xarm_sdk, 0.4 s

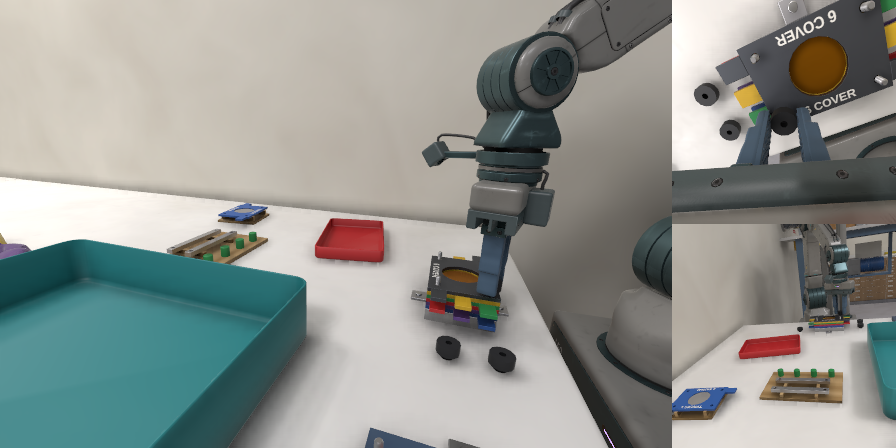R 337 128 64, -1 0 -100, -34 -94 1, 24. Base. Camera 416 521 231, 28 -92 -28, -96 -29 2
arm.set_servo_cartesian([337.1, 127.6, 64.1, 179.7, 0.3, -20.1])
arm.set_gripper_position(186)
base.move(0.0, 0.0, 0.0)

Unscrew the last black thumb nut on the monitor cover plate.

arm.set_servo_cartesian([337.2, 127.7, 65.0, 180.1, 0.8, 31.5])
arm.set_gripper_position(138)
